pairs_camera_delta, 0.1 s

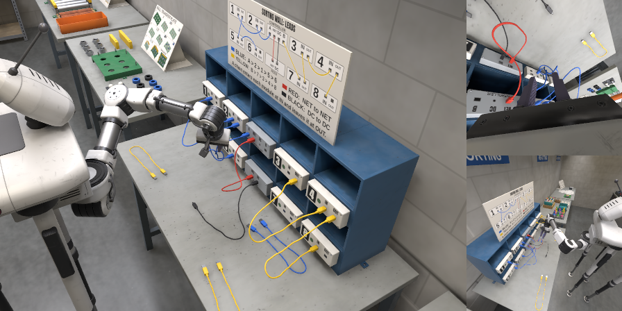R -71 -28 1448, -4 39 92, -99 -13 1, 32. Base. Camera 1173, 0 -78 -62

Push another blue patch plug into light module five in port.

position x=+44 y=+49 z=-16 rotation rx=+0.0 ry=-6.8 rz=-9.2 | base forward=+0 left=+0 turn_left=+0.0
